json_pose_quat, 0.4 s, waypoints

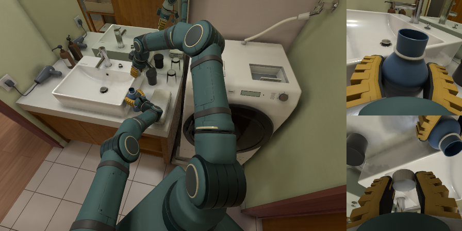R 692 -386 833, 36 11 -93, -31 95 0, 31. L 660 -307 725, 99 0 -10, 0 -100 1, 57. Camera 62 -50 1403, 41 -40 -82, -69 -72 0
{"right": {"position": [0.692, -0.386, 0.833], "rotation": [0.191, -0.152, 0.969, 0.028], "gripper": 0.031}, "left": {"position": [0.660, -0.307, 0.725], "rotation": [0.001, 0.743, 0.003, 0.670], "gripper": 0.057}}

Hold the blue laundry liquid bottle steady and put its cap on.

{"right": {"position": [0.663, -0.323, 0.833], "rotation": [0.189, -0.165, 0.967, 0.033], "gripper": 0.025}, "left": {"rotation": [-0.001, 0.745, 0.000, 0.667], "gripper": 0.039}}
